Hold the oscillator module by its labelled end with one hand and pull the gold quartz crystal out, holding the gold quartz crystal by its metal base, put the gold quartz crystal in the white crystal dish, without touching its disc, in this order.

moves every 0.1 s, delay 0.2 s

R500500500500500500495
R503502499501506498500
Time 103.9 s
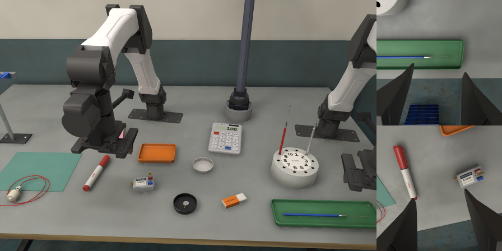C535 R453623397501600503598500480075 L598624368500600502598500480075

R507506498503516494493
R511511495505526491500
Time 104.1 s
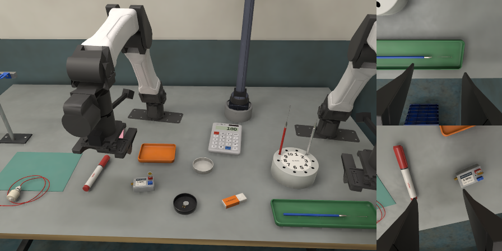C535 R453623397502600503597499478070 L598624368500600502598500480075

R514514493506533488495
R515515492507536487500
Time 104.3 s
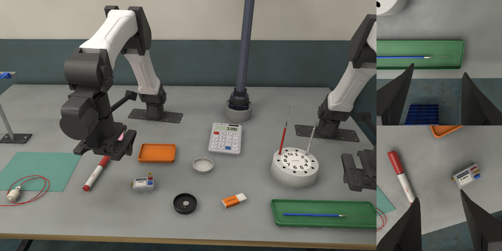C535 R455625397509599505592494462063 L598624368500600502598500480075

R515515492508538487500
R511514492509538488500
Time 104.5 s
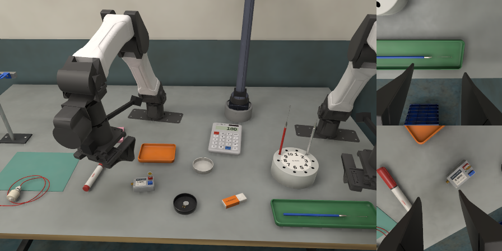C535 R459628394521598506575488435058 L598624368500600502598500480075

R507513492511538489500
R504511492512536490500
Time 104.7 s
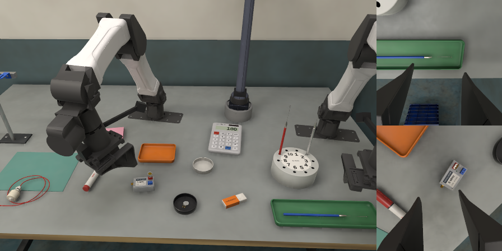C535 R461630393528596506560487421058 L598624368500600502598500480075

R503511493511535491500
R502509494510530492500
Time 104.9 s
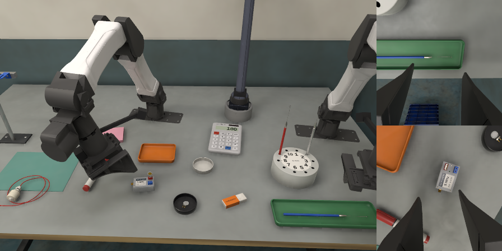C535 R462632392536593505538491408058 L598624368500600502598500480075

R501507495508524494500
R501503495504516496500
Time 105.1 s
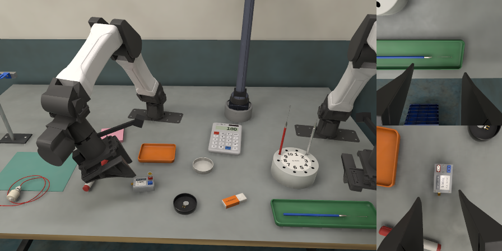C535 R462634391542591504517496402058 L598624368500600502598500480075

R501502498502508498500
hold
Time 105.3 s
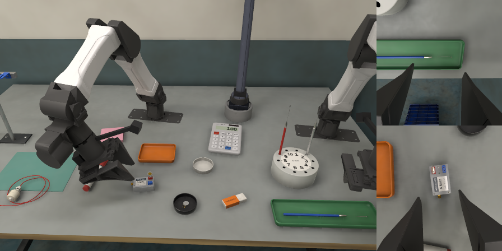C535 R462635390545589502505500400058 L598624368500600502598500480075

hold
R502506499499501499500
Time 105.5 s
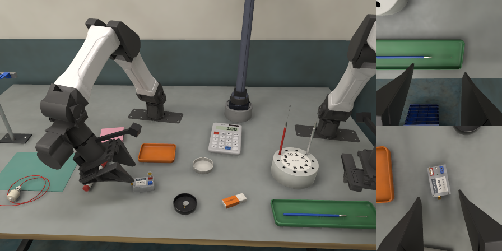C535 R463635390545589502503501400058 L598624368500600502598500480075

R505515498499501498497
R505520499
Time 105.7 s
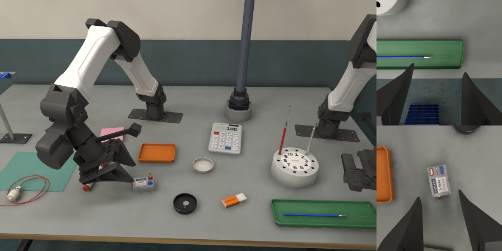C535 R463636390545589502503501400058 L598624368500600502598500480075

R506521500500500498500
R507520501
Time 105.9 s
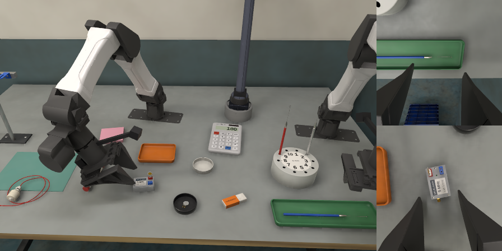C535 R464640389546589501503500400055 L598624368500600502598500480075

R507517501
R505511500500500499500
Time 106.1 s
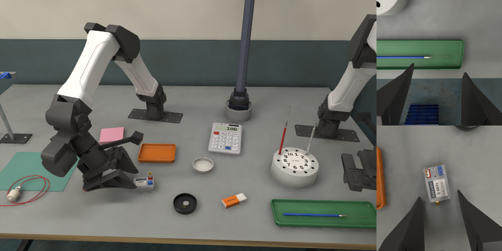C535 R465643390547588501503500400055 L598624368500600502598500480075

R503505500
hold
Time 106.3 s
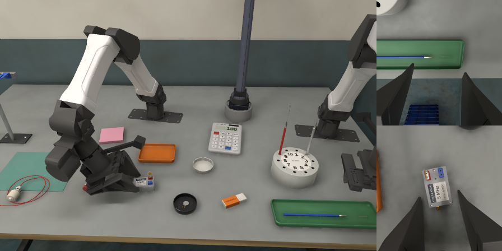C535 R466645390547588501503500400055 L598624368500600502598500480075

R501502500501500499460
R501502500501500499460
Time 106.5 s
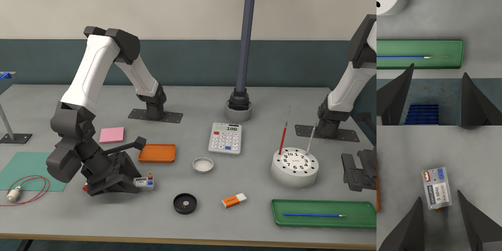C535 R466645390547588501503499400054 L598624368500600502598500480075

R503501499500500499460
R502501499500500499490
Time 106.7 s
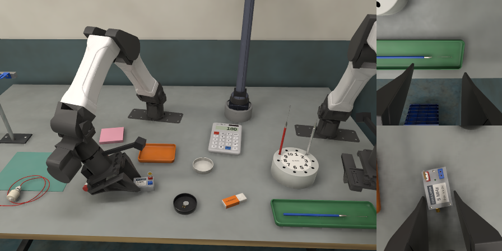C535 R465646390548588501503500400034 L598624368500600502598500480075

R501501500500500499490
R502501500500500500490
R502501500
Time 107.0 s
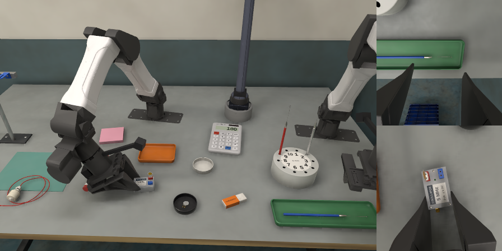C535 R466646390548588501503500400034 L598624368500600502598500480075

R501501500500500499500
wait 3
R504483500 L480499502497508505490
R509466501500501498500 L459497505493516511474
R523457501499504496500 L440495509489524516500
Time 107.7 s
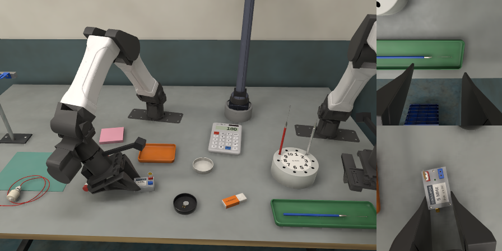C535 R466644390548588502503500400034 L596624368498600500597502476066

R536459501498507493500 L431493510487527519485
R540468503498507492500 L427493510487529520500
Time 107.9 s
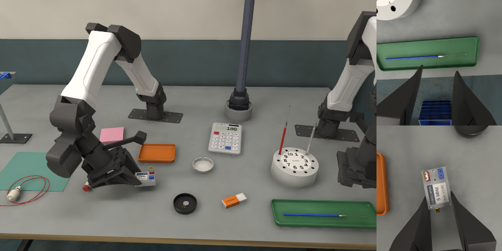C535 R469637390550587501501501400034 L585624370487599495592510462049

R533477504499506493500 L428494510487530520485
R520487503500504496500 L428495511486530521500
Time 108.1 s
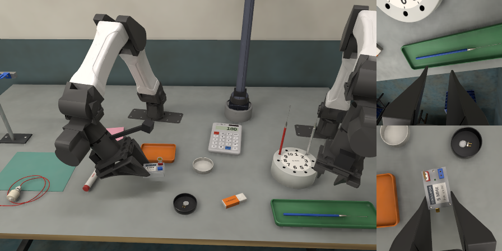C535 R477630391554584497496499400034 L570622372472596490581518444034

L428493513486529521496
L428490517486528521500
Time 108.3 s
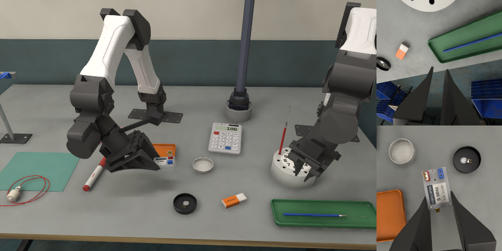C535 R482628391556583496493500400034 L556622373457590489564522427019

L429488522485526522500
L430488528485524523500
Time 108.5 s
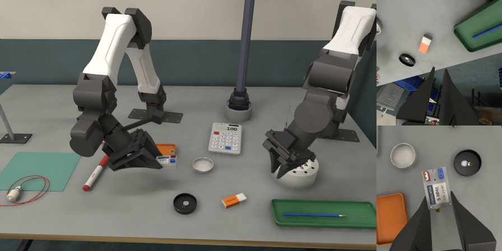C535 R482628391556583496493500400034 L541620376443581490546522414015

L431489530485523523500
L436490529485521522500
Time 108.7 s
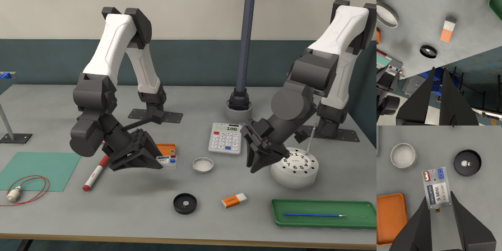C535 R482628392556583496493500400034 L528618381429570493528519406015

L444491526487519520500
L456493522490516516500
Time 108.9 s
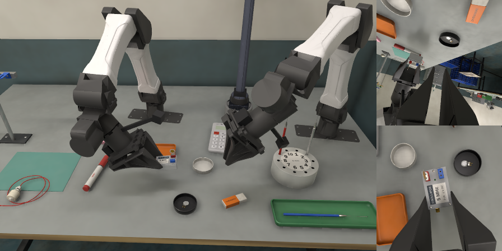C535 R482628392556583496493500400034 L514617386419558497512512401015

L466496517492512511500
L481501511496507506500
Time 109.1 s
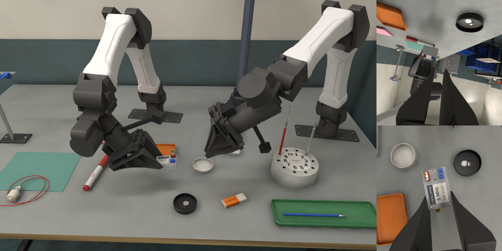C535 R482628392556583496493500400034 L505614391412548502500505400015

hold
hold
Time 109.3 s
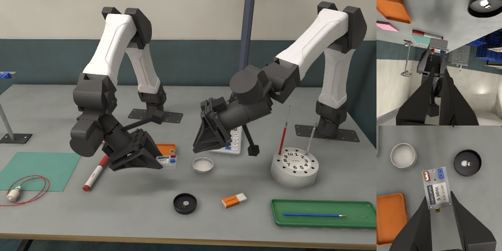C535 R482628392556583496493500400034 L500614393410543505494500400015

hold
L493508504502498503500
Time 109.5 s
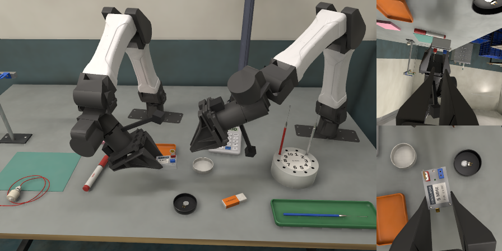C535 R482628392556583496493500400034 L500614393410543505494500400015

L486513507503495507500
L483516509505494509500
L485515509505494509500
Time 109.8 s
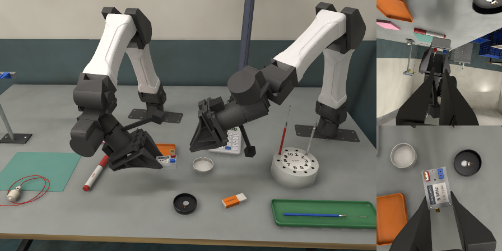C535 R482628392556583496493500400034 L499615393409540504496501400015

L488509505
L491505502500498501500
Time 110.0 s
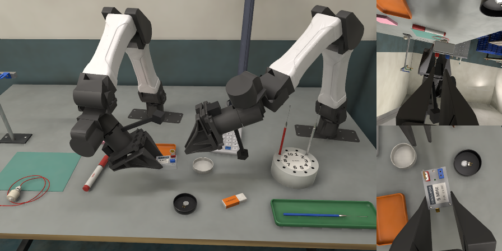C535 R482628392556583496493500400034 L495618396406533501501505400015

L492503501499500498500
L493503501499500497500
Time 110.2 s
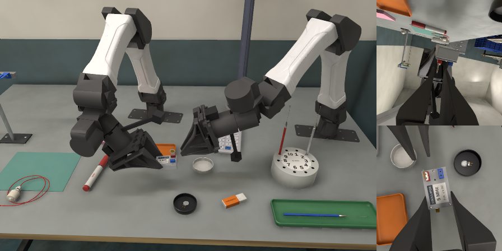C535 R482628392556583496493500400034 L493619396405531500502506400015

L494503500
L496502500500500498500
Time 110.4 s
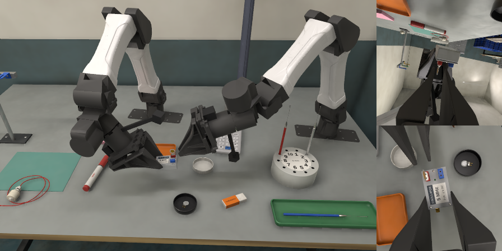C535 R482628392556583496493500400034 L492619396406533499503505400015

hold
L498501500
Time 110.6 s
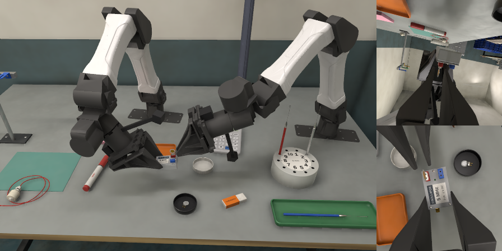C535 R482628392556583496493500400034 L491620396406534499503505400015

hold
hold
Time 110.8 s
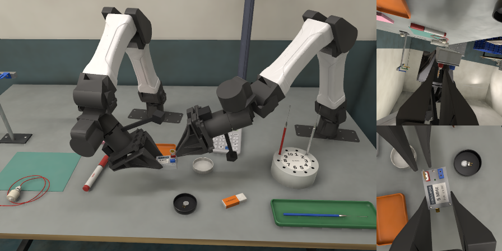C535 R482628392556583496493500400034 L491620396406534499503505400015

L496501499499501500500
L494501499498502500500
L493501501498503500500
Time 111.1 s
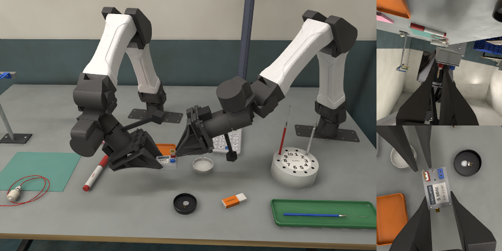C535 R482628392556583496493500400034 L491620396406534499502505400015

L495500501499503501500
L495500500
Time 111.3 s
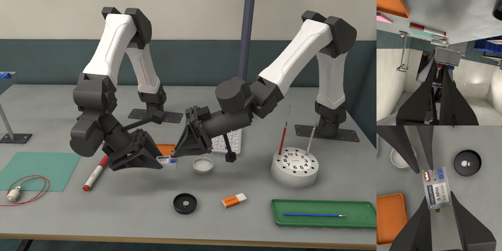C535 R482628392556583496493500400034 L490620396406534500501504400015

hold
hold
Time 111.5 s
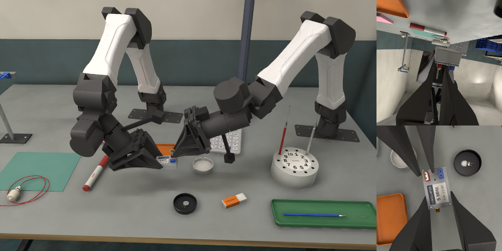C535 R482628392556583496493500400034 L489620396406533502499503400015

L498500501499501500500
hold
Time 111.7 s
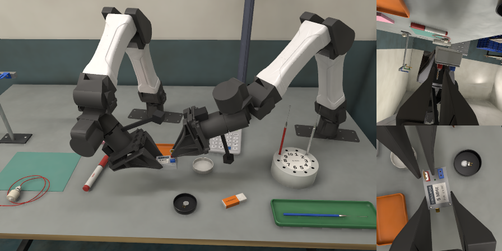C535 R482628392556583496493500400034 L488620396406533502499503400015

L499501500500501500500
L499501501
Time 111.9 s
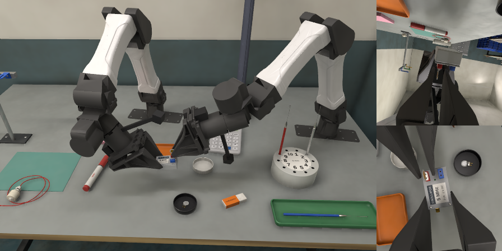C535 R482628392556583496493500400034 L488619396406533502499502400015

hold
hold
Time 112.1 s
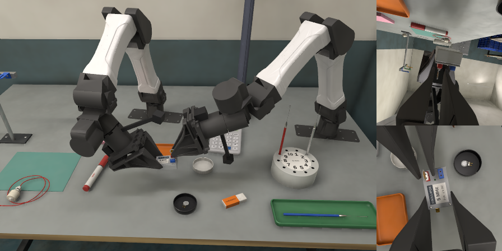C535 R482628392556583496493500400034 L488619396406533502499503400015

hold
L499501500500501500500
hold
L498500502
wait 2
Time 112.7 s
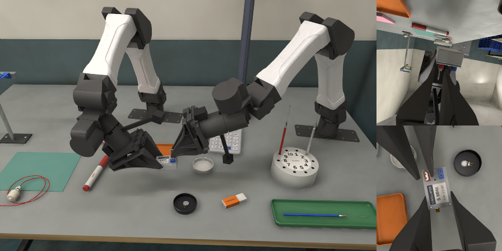C535 R482628392556583496493500400034 L488619396406533503498503400015

L499501500
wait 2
L499501499500501500491
L499501500
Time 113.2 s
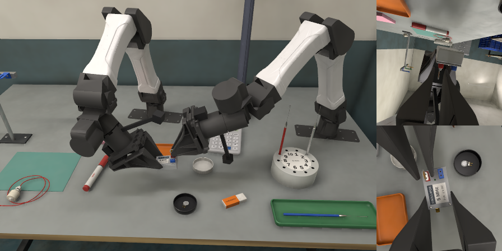C535 R482628392556583496493500400034 L488619396406533503498503400015

hold
L499501501501500500497
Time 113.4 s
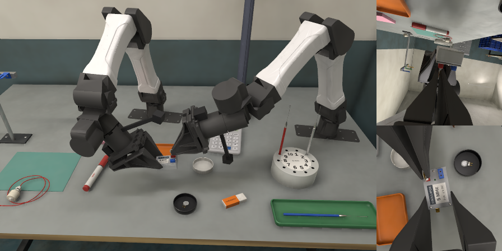C535 R482628392556583496493500400034 L488619396406533503498503400004

hold
hold
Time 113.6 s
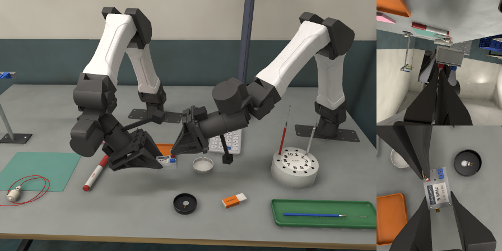C535 R482628392556583496493500400034 L488619396406533503498503400003

L499501500500501500507
hold
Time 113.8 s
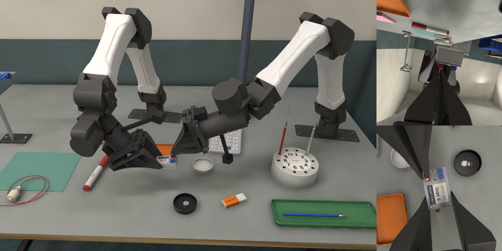C535 R482628392556583496493500400034 L488619396406533503498503400003

hold
hold
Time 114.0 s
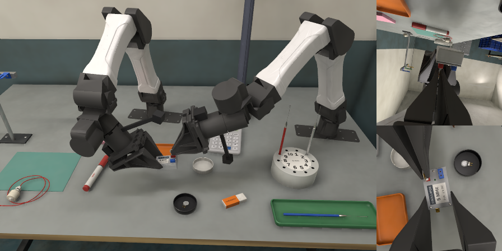C535 R482628392556583496493500400034 L488619396406533503498503400004

hold
L499494500500501501500
L499487500500500502500
L498482501500501504500
L499476500500501505500
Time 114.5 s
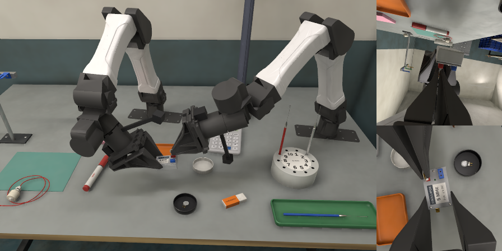C535 R482628392556583496493500400034 L488619396406533503498503400004

R502497500 L498471501499501506500
L497467501499501507500
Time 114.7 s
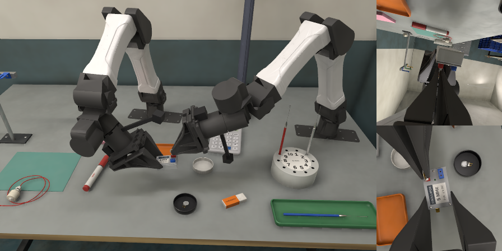C535 R482628392557582496493500400034 L489618395406533503499504400004

L496465502498502508500
L495464502498502509500
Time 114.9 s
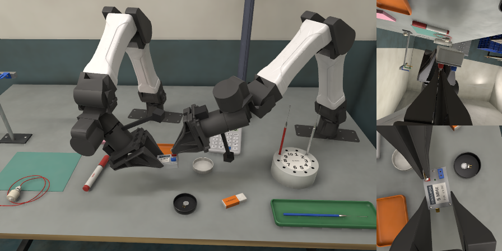C535 R483626391558582495493499400034 L489617395405532502499505400004

L495461502
L494458502497502510500
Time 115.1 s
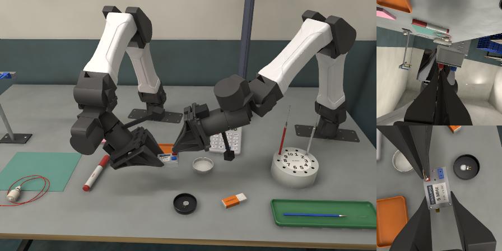C535 R483626391558581495493499400034 L489616395405532502500506400004

L494457502496503511500
L493456501
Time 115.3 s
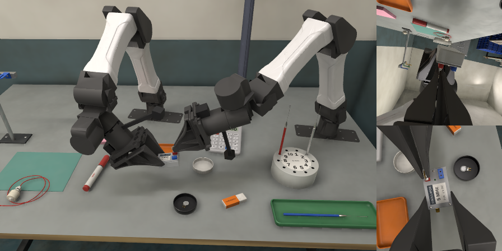C535 R483626391559580495492499400034 L490615395406533502500507400004

hold
hold
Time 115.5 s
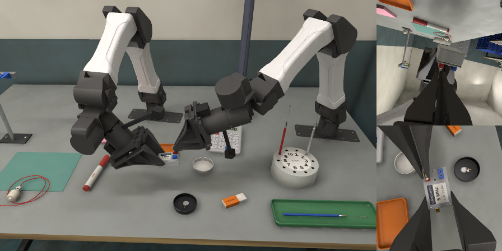C535 R484625391560580495492499400034 L490615395406533502500508400004

hold
L492454500495502513500
